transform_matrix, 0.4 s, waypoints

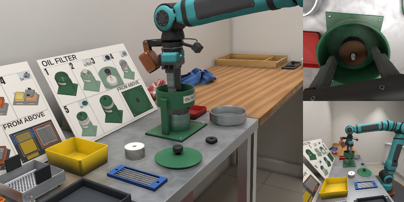R 541 -46 142, 0 0 -100, -30 95 0, 68. Camera -23 837 401, 58 -77 -27, -81 -58 -6
matrix: -0.955 -0.297 -0.003 0.541 -0.297 0.955 0.001 -0.046 0.002 0.002 -1.000 0.142; gripper: 0.068

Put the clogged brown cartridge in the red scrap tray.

matrix: -0.955 -0.298 -0.002 0.541 -0.298 0.955 0.001 -0.045 0.002 0.002 -1.000 0.120
